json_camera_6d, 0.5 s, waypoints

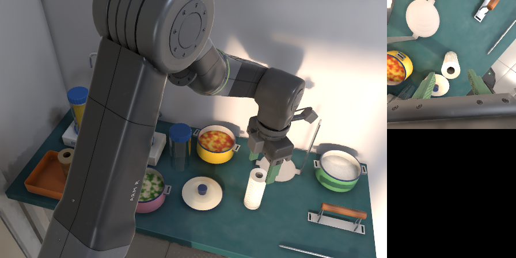R 161 89 842, -3 71 70, 39 66 -65, 65. Camera 1602, 4 -71 -70
{"arm": {"position": [0.161, 0.089, 0.842], "rotation": [0.920, -0.252, 0.299, 0.390, 0.657, -0.646], "gripper": 0.065}}

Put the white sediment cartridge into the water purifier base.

{"arm": {"position": [0.157, 0.126, 0.880], "rotation": [0.920, -0.253, 0.299, 0.390, 0.657, -0.646], "gripper": 0.065}}
